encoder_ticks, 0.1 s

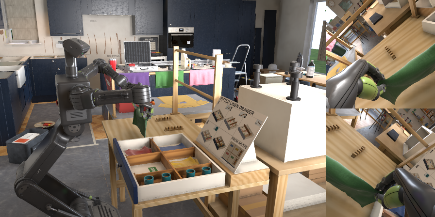R joints 99 37 -99 128 56 -86 97, 431 -92 167, 2 0 -100, 100 -4 2, 0, tips 16 39 124, 24 51 125, 5 48 125, -10 43 56, -22 42 51. L joints 112 48 -114 128 58 -66 83, 446 146 166, 1 0 -100, -99 11 -1, 0, tips 16 -41 123, 23 -53 125, 6 -52 124, -10 -43 56, -22 -42 51. Torso joints 375. Base. Camera -112 -1675 717, 37 89 -28, 92 -38 0
3179,2467,923,3504,2682,1070,3148,0,16,39,124,24,51,125,5,48,125,-10,43,56,-22,42,51,3321,2596,749,3505,2709,1298,2994,0,16,-41,123,23,-53,125,6,-52,124,-10,-43,56,-22,-42,51,375,0,0,2048

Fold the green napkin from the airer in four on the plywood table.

3177,2467,921,3503,2679,1071,3149,0,17,53,119,22,43,122,5,42,121,-11,43,56,-21,41,51,3317,2595,748,3504,2704,1299,2996,0,17,-54,118,22,-46,122,6,-46,122,-10,-43,56,-22,-42,51,375,0,0,2048
